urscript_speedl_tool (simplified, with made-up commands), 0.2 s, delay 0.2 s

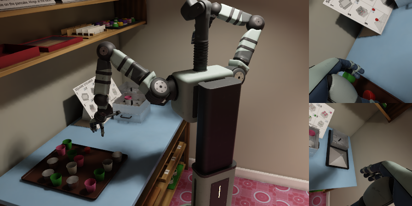R 248 345 1598, 0 100 -1, -41 1 91, 81, tips 13 -10 103, 18 89 104, 3 90 105, -11 90 102. L -325 740 1252, -1 100 0, 74 1 -68, 58, tips 12 -4 105, 20 -74 106, 5 -74 105, -9 -33 55. Base. Camera 863, -1 42 91, 100 3 0

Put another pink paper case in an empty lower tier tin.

right: speedl(in_tool([0.002, -0.001, 0.000, 0.00, 0.00, 0.00]), a=5)
right: rq_move(0)
right: set_thumb([0.000, 0.000, 0.000])
right: set_index([0.000, 0.000, 0.000])
right: set_middle([0.000, 0.000, 0.000])
right: set_ring([0.000, 0.000, 0.000])
left: speedl(in_tool([-0.182, 0.149, 0.025, 0.00, 0.01, -0.14]), a=5)
left: rq_move(72)
left: set_thumb([0.000, 0.000, 0.000])
left: set_index([0.000, 0.000, 0.000])
left: set_middle([0.000, 0.000, 0.000])
left: set_ring([0.000, 0.000, 0.000])
set_base([0.000, 0.000, 0.00])
